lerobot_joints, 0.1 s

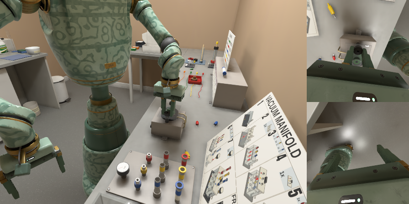R joints 26 58 -51 89 82 -81 48, 375 -406 837, 0 0 -100, 0 -100 0, 110. L joints 50 10 -61 76 83 -117 23, 465 54 917, 0 1 -100, -93 -36 0, 25. Torso joints 445. Base. Camera 831 -400 1282, -62 62 -48, 70 71 2
{"right_j1.pos": 26.1, "right_j2.pos": 58.4, "right_j3.pos": -51.1, "right_j4.pos": 89.2, "right_j5.pos": 82.3, "right_j6.pos": -80.9, "right_j7.pos": 48.3, "right_grip.pos": 100, "left_j1.pos": 49.8, "left_j2.pos": 9.6, "left_j3.pos": -61.0, "left_j4.pos": 75.6, "left_j5.pos": 83.2, "left_j6.pos": -117.0, "left_j7.pos": 22.8, "left_grip.pos": 22, "t1.pos": 445.4, "forward.pos": 0.0, "left.pos": 0.0, "turn_left.pos": 0.0}

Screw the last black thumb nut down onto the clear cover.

{"right_j1.pos": 26.1, "right_j2.pos": 58.4, "right_j3.pos": -51.1, "right_j4.pos": 89.0, "right_j5.pos": 82.3, "right_j6.pos": -80.8, "right_j7.pos": 48.0, "right_grip.pos": 100, "left_j1.pos": 50.7, "left_j2.pos": 10.0, "left_j3.pos": -62.4, "left_j4.pos": 75.5, "left_j5.pos": 83.7, "left_j6.pos": -114.8, "left_j7.pos": -7.2, "left_grip.pos": 17, "t1.pos": 445.3, "forward.pos": 0.0, "left.pos": -0.1, "turn_left.pos": 0.0}
